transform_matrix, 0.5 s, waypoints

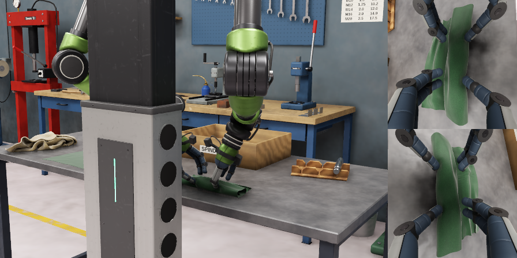R 224 -52 39, 36 42 -83, 92 0 39, 36, tips 0 -27 145, 12 26 147, -12 26 147. L 223 42 40, 35 -42 -84, -92 0 -39, 36, tips 0 27 145, 12 -26 147, -12 -26 147. Base. Camera -1011 -862 458, 79 59 -17, 60 -80 0
right matrix: -0.163 0.919 0.359 0.224 0.908 -0.002 0.419 -0.052 0.386 0.394 -0.834 0.039; gripper: 0.036; thumb: 0.000 -0.027 0.145; index: 0.012 0.026 0.147; middle: -0.012 0.026 0.147
left matrix: -0.165 -0.921 0.353 0.223 -0.907 0.001 -0.422 0.042 0.388 -0.390 -0.835 0.040; gripper: 0.036; thumb: 0.000 0.027 0.145; index: 0.012 -0.026 0.147; middle: -0.012 -0.026 0.147
base: 0.000 0.000 0.000

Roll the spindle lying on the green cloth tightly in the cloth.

right matrix: -0.216 0.854 0.473 0.226 0.909 -0.002 0.418 -0.052 0.358 0.520 -0.776 0.049; gripper: 0.027; thumb: 0.000 -0.023 0.145; index: 0.012 0.021 0.147; middle: -0.012 0.022 0.147
left matrix: -0.222 -0.852 0.475 0.225 -0.907 0.001 -0.422 0.042 0.359 -0.524 -0.772 0.049; gripper: 0.027; thumb: 0.000 0.023 0.145; index: 0.012 -0.022 0.147; middle: -0.012 -0.022 0.147
